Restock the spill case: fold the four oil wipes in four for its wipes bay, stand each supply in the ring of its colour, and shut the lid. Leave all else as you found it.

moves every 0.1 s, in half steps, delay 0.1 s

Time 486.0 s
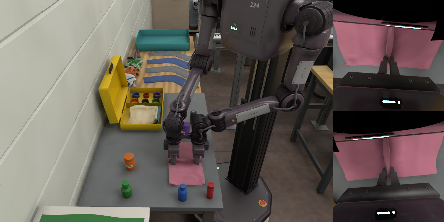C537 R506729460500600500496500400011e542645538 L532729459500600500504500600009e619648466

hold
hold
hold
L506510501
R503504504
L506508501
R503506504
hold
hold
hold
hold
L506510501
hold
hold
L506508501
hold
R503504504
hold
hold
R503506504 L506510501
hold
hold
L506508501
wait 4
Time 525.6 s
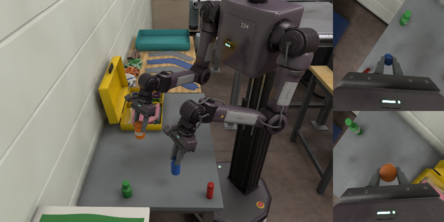C537 R469693479477595478431500572043e543665551 L506691425473595485452500588021e603665454

R525494553500492500500 L489494530500504500500
R526494554501494498500 L487494529e491500509
R527496557501494498500 L487494529
R525498553500494500500 L490496529502502501500
R522498545502494501500 L491498527
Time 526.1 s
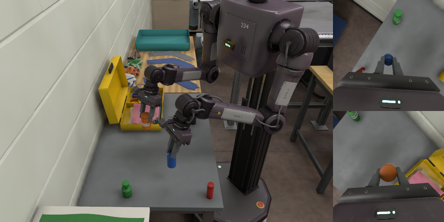C537 R476692494479595477426500567043e555667558 L502690433473595486454500589021e602665454

R518498534502496501500 L493498519500502500500
R512498524500496500500 L495498513
R507498513
L501498503
hold
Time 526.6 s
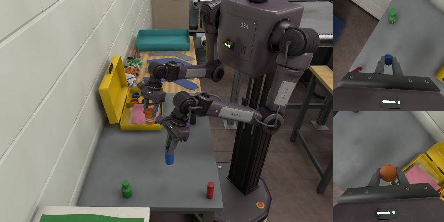C537 R479692501480595476424500564043e563667560 L501689437473595486455500589021e600665454

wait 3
R503498499
hold
R503500499
hold
R502498501
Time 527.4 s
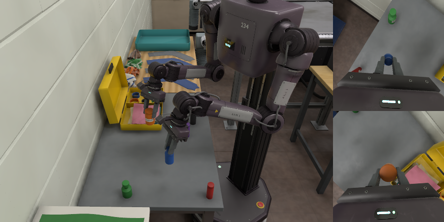C537 R479692500480595476424500564043e563667560 L501689437473595486455500589021e600665454

hold
B500500498
B500500491
B500500482
B500500472
B500500463
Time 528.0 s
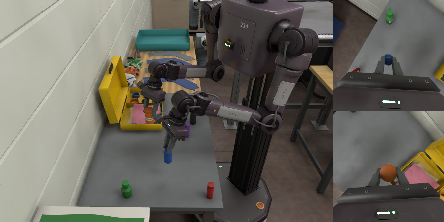C537 R478692503479595477425500567043e564667562 L498689440473595487458500591021e598665454

B499501455
B499501447
B499501441
B500500435
B500500429
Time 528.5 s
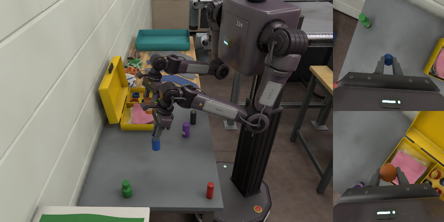C537 R477692526476595481439500579043e572667567 L485689460471595492475500597021e586665455

B499501426
B499501423
B500501421
B500501421
B499501421
